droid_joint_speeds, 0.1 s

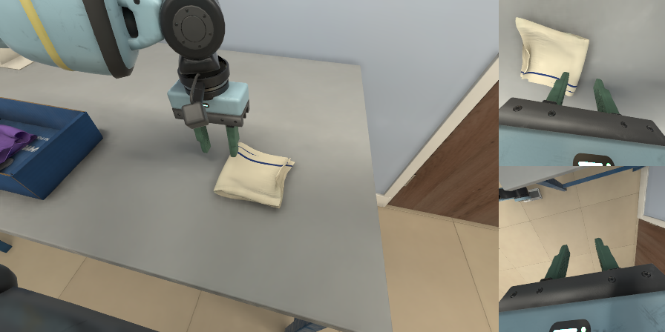R joints 138 58 -78 113 -75 107 -32, 466 -289 152, 1 0 -100, 100 0 1, 46. L joints 146 36 -104 105 106 -82 66, 511 144 68, -1 -5 -100, 1 100 -5, 45. Torso joints 254. Base. Head 14 50. Camera 234 19 370, 62 16 -77, 24 -97 0

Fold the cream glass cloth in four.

[0.00, 0.00, 0.00, 0.00, 0.00, 0.00, 0.00, 0.59, -0.14, -0.03, -0.05, 0.01, -0.14, 0.11, 0.04, 0.59, 0.000, 0.000, 0.000, 0.00, 0.00, 0.00]
